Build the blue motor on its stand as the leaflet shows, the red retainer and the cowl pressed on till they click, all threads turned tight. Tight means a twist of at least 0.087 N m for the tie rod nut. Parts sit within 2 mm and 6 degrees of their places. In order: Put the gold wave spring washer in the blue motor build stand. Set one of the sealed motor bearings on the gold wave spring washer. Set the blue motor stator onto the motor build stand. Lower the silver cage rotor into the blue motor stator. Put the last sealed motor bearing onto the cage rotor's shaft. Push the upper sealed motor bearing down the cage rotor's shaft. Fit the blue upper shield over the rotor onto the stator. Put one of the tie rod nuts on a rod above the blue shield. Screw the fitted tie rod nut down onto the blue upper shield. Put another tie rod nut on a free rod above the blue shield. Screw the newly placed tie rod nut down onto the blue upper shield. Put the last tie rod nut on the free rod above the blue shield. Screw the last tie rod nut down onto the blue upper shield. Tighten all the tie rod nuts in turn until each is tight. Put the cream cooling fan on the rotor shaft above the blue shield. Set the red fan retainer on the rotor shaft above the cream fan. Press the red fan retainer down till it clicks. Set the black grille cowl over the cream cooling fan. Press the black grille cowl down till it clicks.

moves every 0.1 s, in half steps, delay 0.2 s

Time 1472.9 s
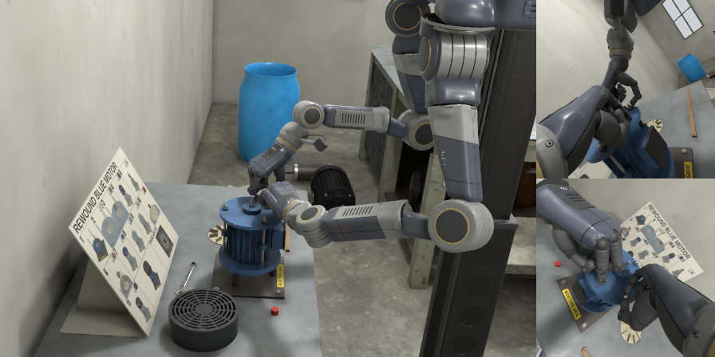C525 R508677593496600497414496448005t515531607i519558609m507545562r489543556l478542551e605638627 L515676580473574562531567433000t521456580i517452624m506456574r490460566l478461559e593631488

R498498499t501501500m499500506r500499504l501500503
Rt501501500m499500505r500501504l500500503
R498500499r500500502l500500502
Ri500499500r500500502 Li506524487
Rl501500501
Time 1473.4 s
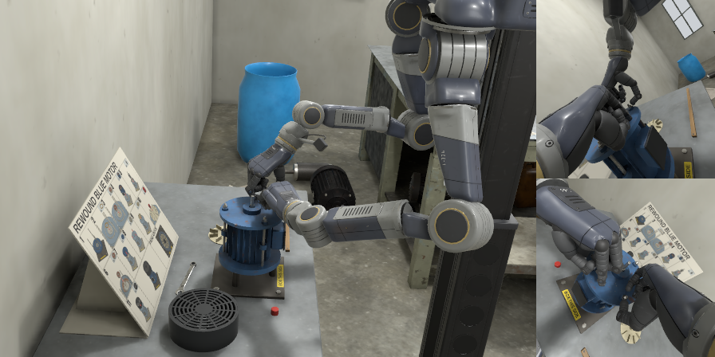C525 R508677593496600497414495448009t517530607i518564608m506543572r490541563l478540557e605638628 L515676580473574562531567433000t521456580i517452624m506456574r490460566l478461559e593631488

Rr500499501l501500501 Li506525487
hold
Rr500499501 Li505524488
Rl500499501
hold
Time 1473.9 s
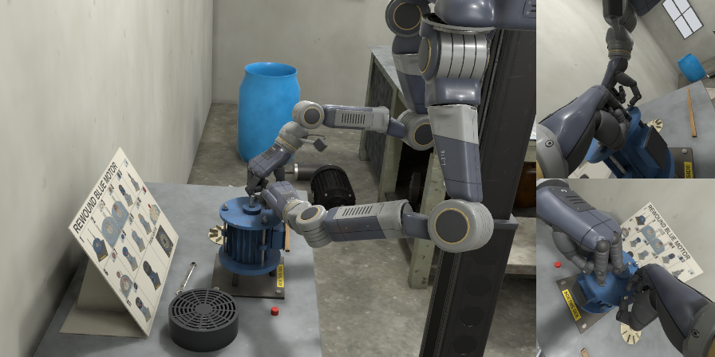C525 R508677593496600497414495448008t517530607i518564608m506543574r490541565l478540558e605638628 L515676580473574562531567433000t521456580i517453624m506456574r490460566l478461559e593631488

L503526495i505522488
L502516497i505522489
L502506497i505521489
L505496496
L505486496i505519489
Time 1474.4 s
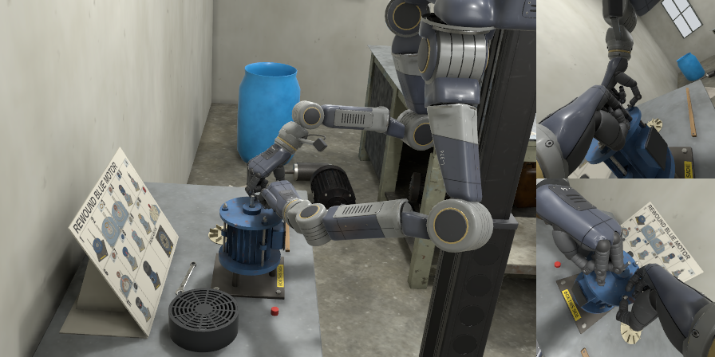C525 R508677593496600497414495448008t517530607i518564608m506543574r490540566l478539559e605638628 L515676580474575561531566432000t521456580i518455624m506456574r490460566l478461559e592630487

L505480496
L503482499i501506497
Li499495502
Li499493503
Li499493503
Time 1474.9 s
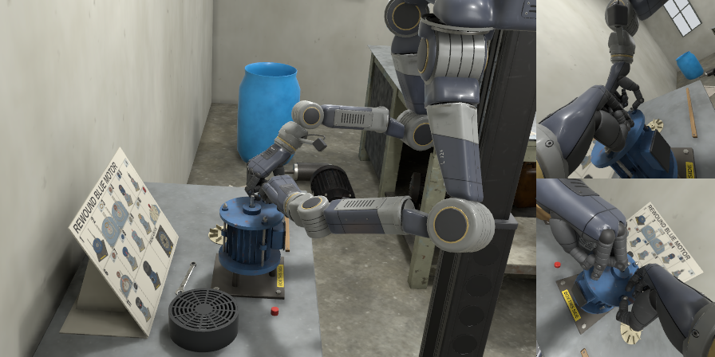C525 R508677593496600497414495448008t517530607i518564608m506543574r490540566l478539559e605638628 L515672579474576560532565431000t521458581i520465619m506456574r490460566l478461559e592628484

Li498491504
L501486498497502501500
L500466496494504499500e467474462
L492456474487512495500i500498501e432446431
L481454447479522492500e403416416
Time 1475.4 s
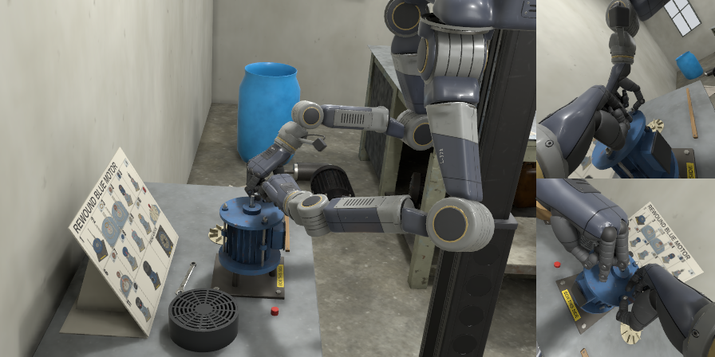C525 R508677593496600497414495448008t517530607i518564608m506543574r490540566l478539559e605638628 L515671579474576559531564430000t521456580i517454624m506456574r490460566l478461559e591627483

L475454429476526493500e407404426
L473458421478520494500e436410443
L476464416478512494500
L482468413477504496500
L487472413479494497500e503426464
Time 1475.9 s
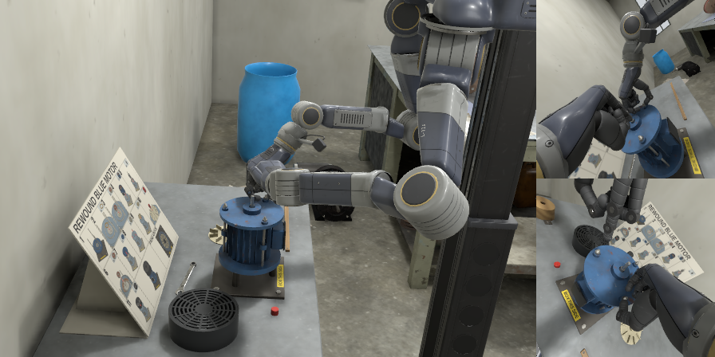C525 R508677593496600497414496448009t517530607i518564608m506543574r490540566l478539559e605638628 L510659564488587547521549415000t521456580i517452625m506456574r490460566l478461559e570606464

L488474411480484495500e513424466
L489476409479478492500e521422468
L491476410479472492500e525420473
L495476411479466492500e528410477
L498476410479464492500e520404486
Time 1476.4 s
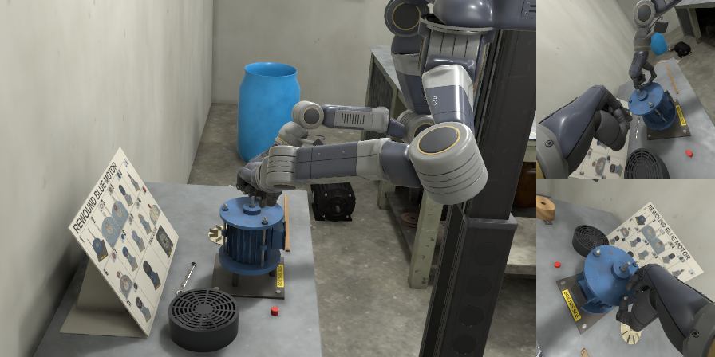C525 R508677593496600497414496448008t517530607i518564608m506543574r490540566l478539559e605638628 L506652538491596528531529409000t521456580i517452625m506456574r490460566l478461559e572584454

L498478413480464490500e516402493
L498480417481466489500e506406501
L499482432484472488500
L500486449487478490500
L501492470492486493500
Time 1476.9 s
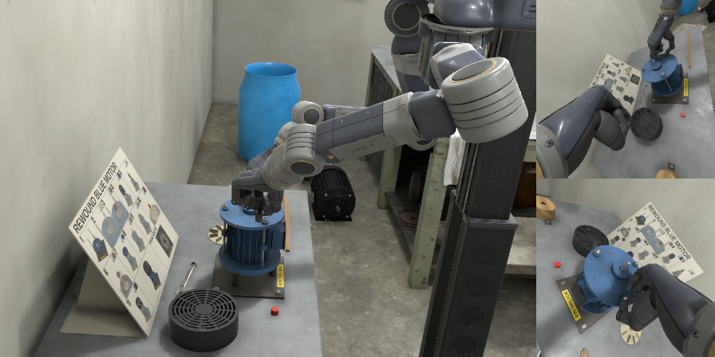C525 R508677593496600497414496448008t517530607i518564608m506543574r490540566l478539559e605638628 L505646512494600507561509421000t521456580i517452625m506456574r490460566l478461559e577559450

L503496490
hold
hold
hold
hold
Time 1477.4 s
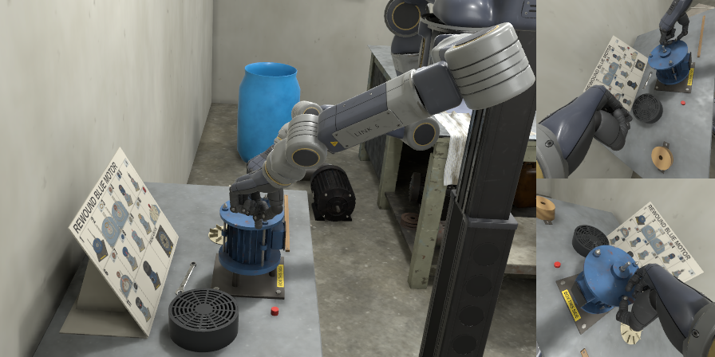C525 R508677593496600497414496448008t517530607i518564608m506543574r490540566l478539559e605638628 L505644504500600500570501428000t521456580i517452625m506456574r490460566l478461559e577550451

L502500504
hold
hold
R503478502500498500500 L502498504
R502454501500492500500
R503440495501476498500
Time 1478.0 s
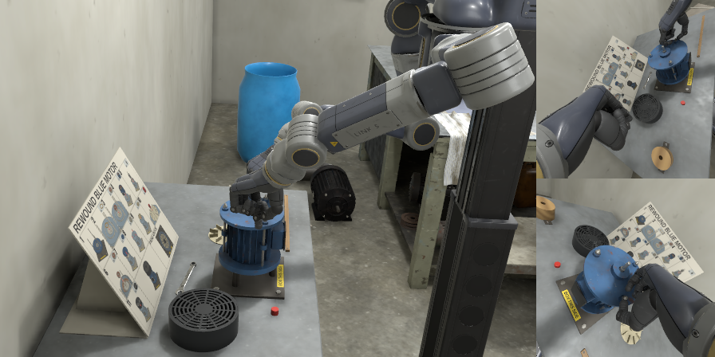C525 R508677593496600497414496448008t517530607i518564608m506543574r490540566l478539559e605638628 L505644504500600500570500428000t521456580i517452625m506456574r490460566l478461559e577550451

R505436484501458498500
R506448471501448498500
R507468457501446498500
R507488446501446498500
R507504437501446498500
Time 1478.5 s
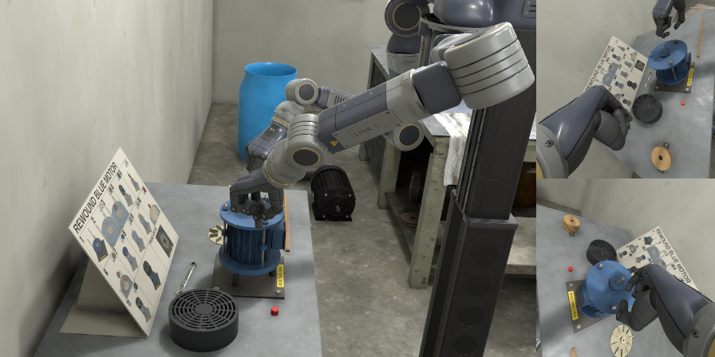C525 R508663589498600498432497427008t517530607i518564608m506543574r490540566l478539559e594640630 L505644505500600500570501428000t521456580i517452625m506456574r490460566l478461559e577550451

R506518436501446498500e427494517
R502528438501446498500
R496532451500446500500
R498534461500446500500
R498530476500452500500
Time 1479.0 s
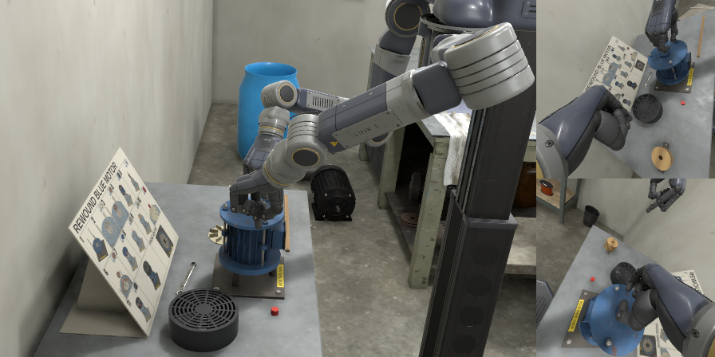C525 R509665572500600500478500402008t517530607i518564608m506543574r490540566l478539559e575639635 L505644505500600500570501428000t521456580i517452625m506456574r490460566l478461559e577550451

R498522485499458502500
R499514495499470502500
R502510501500482500500
R503510502500492500500
R502508501
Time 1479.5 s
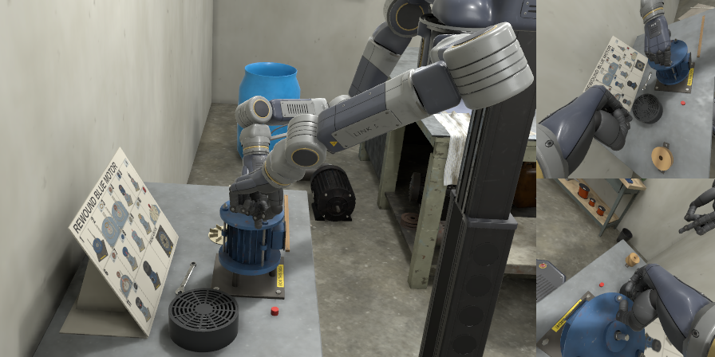C525 R508672565500600500520500402008t517530607i518564608m506543574r490540566l478539559e560634634 L505644505500600500570501428000t521456580i517452625m506456574r490460566l478461559e577550451

R502504501
R502500501500500500500
hold
hold
hold
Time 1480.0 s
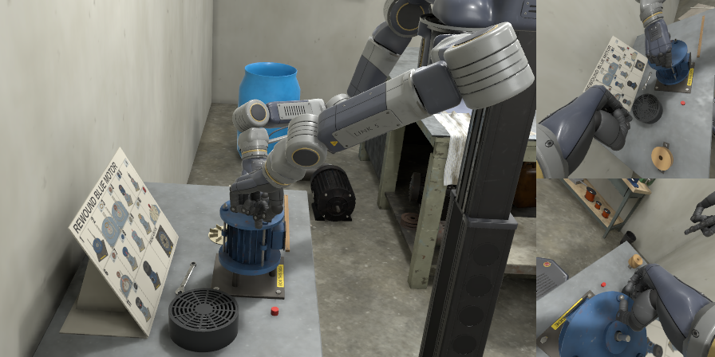C525 R508674565500600500524500403008t517530607i518564608m506543574r490540566l478539559e559634634 L505644505500600500570501428000t521456580i517452625m506456574r490460566l478461559e577550451

R502498504
R504498505
R505498503
hold
hold
hold
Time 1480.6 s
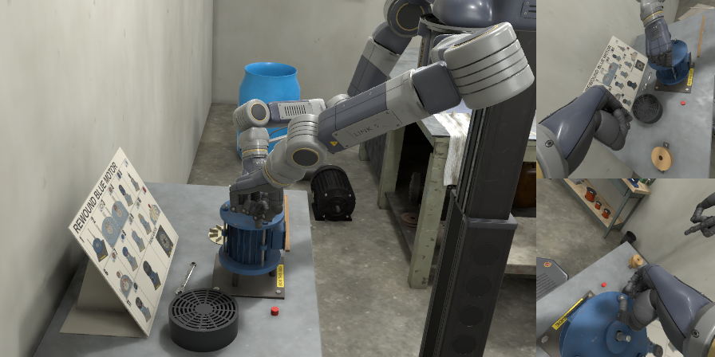C525 R509674565500600501524500403008t517530607i518564608m506543574r490540566l478539559e559634634 L505644505500600500570501428000t521456580i517452625m506456574r490460566l478461559e577550451

R501504503497500501500
R502506501496500500500
R503508502496500500500
R503508502496498500500
R502508501496498500500
R500508500496500500500
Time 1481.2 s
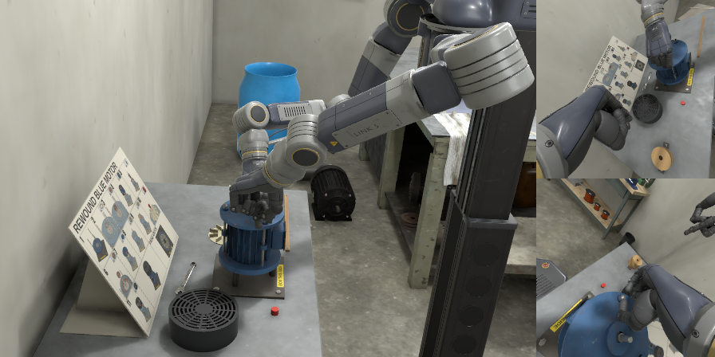C525 R509675565500600498524498403008t517530607i518564608m506543574r490540566l478539559e560635634 L505644505500600500570501428000t521456580i517452625m506456574r490460566l478461559e577550451

hold
hold
hold
R502498504t500505500i501494500
R503498507
Ri501494500
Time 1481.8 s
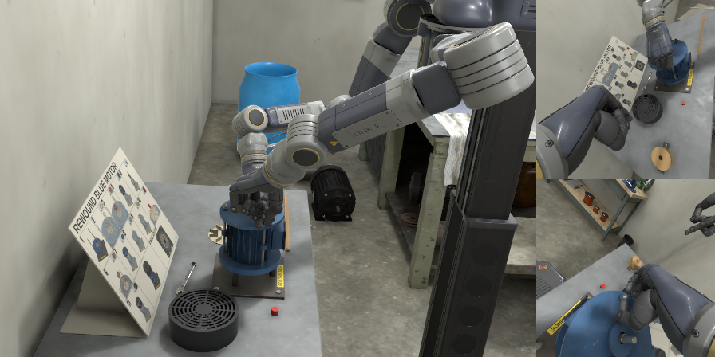C525 R508677564501600495525495403008t517530607i518564608m506543574r490540566l478539559e561635634 L505644505500600500570501428000t521456580i517452625m506456574r490460566l478461559e577550451

Ri500494499
R502500501t500501500i500494500
Rt500501500i500497500
Rt500498499i500499499
Rt500501498i501497497m500501499r500500499l501500499
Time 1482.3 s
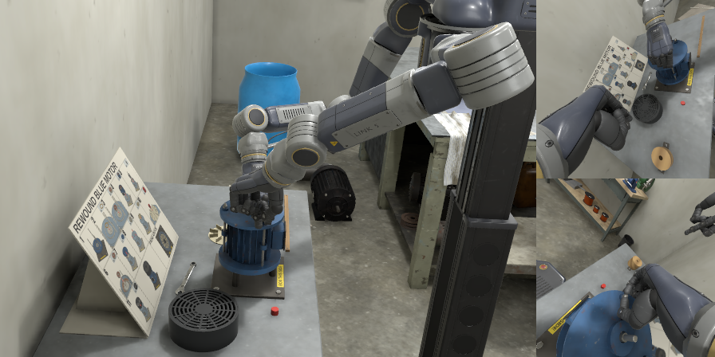C525 R509677565501600495525495403000t517535607i518556609m506543574r490540566l478539559e561635634 L505644505500600500570501428000t521456580i517452625m506456574r490460566l478461559e577550451

Rt500502498i501496497m500500497r500500497l501501497
Ri501495498
Rt501503499m500500497r500500497
Rm500500497r500500497l500500498
Rm500500497l500500498
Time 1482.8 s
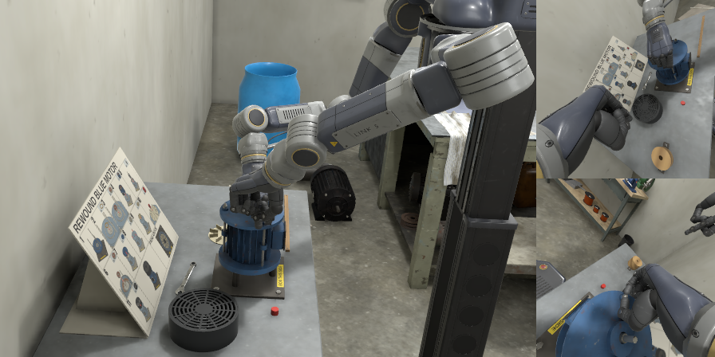C525 R509677565501600496525495403000t517535606i519556608m506543572r490540563l479540557e561635634 L505644505500600500570501428000t521456580i517452625m506456574r490460566l478461559e577550451

Rt500503499m500500497r500500497l500501498
Rm500500497r500501497l501501498
hold
Rm500501498l500501498
hold
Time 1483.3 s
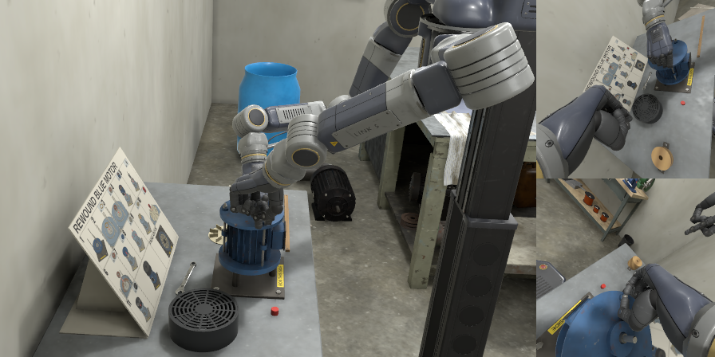C525 R509677565501600496525495403000t517535606i519555608m506543567r490540559l479541554e561635634 L505644505500600500570501428000t521456580i517452625m506456574r490460566l478461559e577550451

Rm500501498r500501499
hold
Rt501505497i501493496m501500500r500501500
Rt501511494i502488492m500500501l501499501
Rm500500502r500500501
R502502504t502513493i503486491
hold
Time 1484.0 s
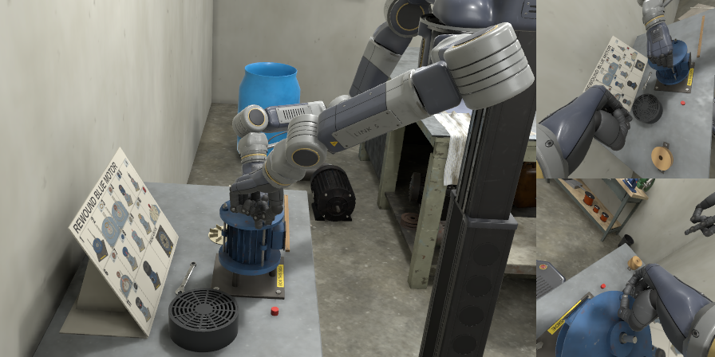C525 R508677565501600496525495403000t518535606i520555608m506544565r490542558l479541553e561635634 L505644505500600500570501428000t521456580i517452625m506456574r490460566l478461559e577550451

Rt502514493i502485491
Rt502515492i503484490
hold
Ri504483489
R502502504500506500500t502516490i503483488m500500499r500501499
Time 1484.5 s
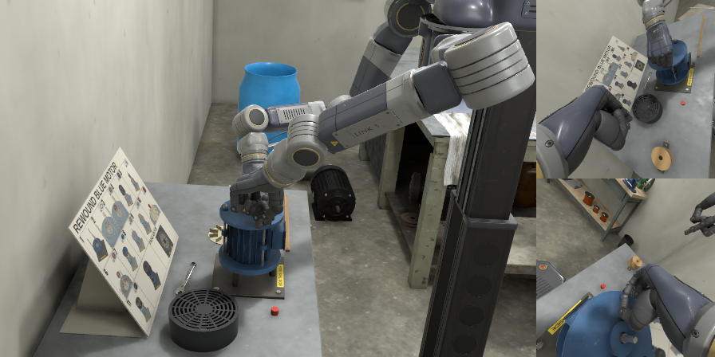C525 R509677565501600495525495403000t517535606i519556609m506545566r490541559l479541553e561635634 L505644505500600500570501428000t521456580i517452625m506456574r490460566l478461559e577550451

R501504503500536500500
R500504504500568500500t503517490i504482488l500500499
R500502504500582500500
R500502504500586500500t503518489i504481487l500501499
R500504504500588500500
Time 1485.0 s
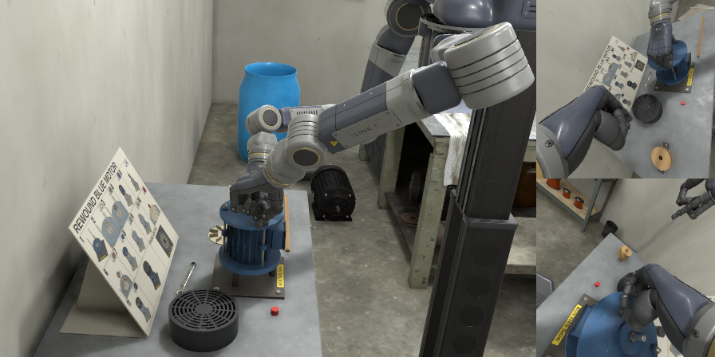C525 R508677565500600495499495400000t517535606i519555609m506545565r490542558l479541553e569638634 L505644505500600500570501428000t521456580i517452625m506456574r490460566l478461559e577550451

R500504504500586500500t504520488i505480486m500500499r499500499
R501504505500584500500
R501504505500584500500t504521487i505479485
R501504505500582500500
R502504504500580500500t504522485i505478483m500500499r500501499l500500499
